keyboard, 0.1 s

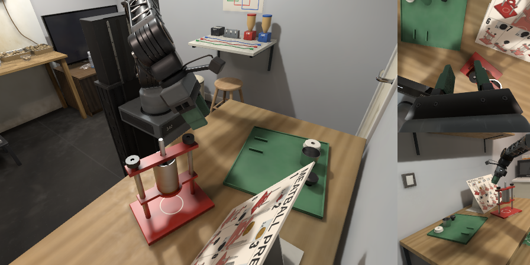R -8 280 455, 47 88 -9, -15 -2 -99, 42. Base. Camera 545, -2 58 81, 100 4 0

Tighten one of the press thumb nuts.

> a3 s2 i1 q1 j4
